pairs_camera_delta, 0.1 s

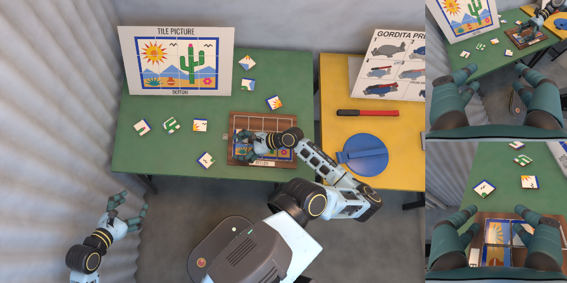R 98 24 1354, -79 17 59, 1 -96 29, 60, tips 19 -38 131, 19 38 131, -19 39 131, -19 -39 131. L -244 193 1092, 42 -51 75, 86 49 -14, 61, tips 19 39 131, 19 -38 131, -19 -39 131, -19 39 131. Base. Camera 1368, 0 -29 -96

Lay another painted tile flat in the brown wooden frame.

R: position x=-44 y=+7 z=-23 rotation rx=+0.0 ry=-4.1 rz=-14.6 grip=+1 thumb thumb_x=+0 thumb_y=-2 thumb_z=+0 index index_x=+0 index_y=+2 index_z=+0 middle middle_x=+0 middle_y=+1 middle_z=+0 ring ring_x=+0 ring_y=-2 ring_z=+0 | L: position x=+0 y=+0 z=+0 grip=+1 thumb thumb_x=+0 thumb_y=+0 thumb_z=+0 index index_x=+0 index_y=+0 index_z=+0 middle middle_x=+0 middle_y=-1 middle_z=+0 ring ring_x=+0 ring_y=+0 ring_z=+0 | base forward=+0 left=+0 turn_left=+0.0
